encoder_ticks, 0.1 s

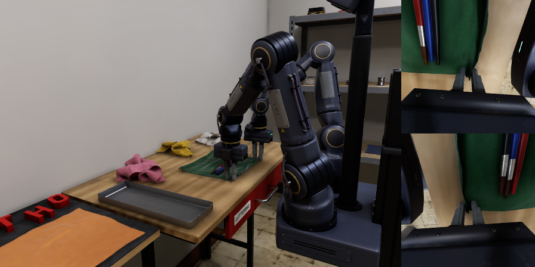R joints -23 14 -2 123 -23 52 -55, 335 -136 814, 0 1 -100, 100 2 0, 14. L joints -33 17 -10 122 -20 51 -52, 339 115 814, 0 0 -100, -100 -2 0, 13. Torso joints 358. Base. Camera -106 1013 1219, 52 -82 -24, -85 -53 -3
1790,2207,2023,3452,1787,2640,1423,14,1675,2241,1937,3433,1819,2632,1459,13,358,0,0,2048

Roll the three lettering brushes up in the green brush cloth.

1790,2208,2022,3452,1787,2639,1428,9,1675,2241,1937,3433,1819,2631,1459,9,358,0,0,2048
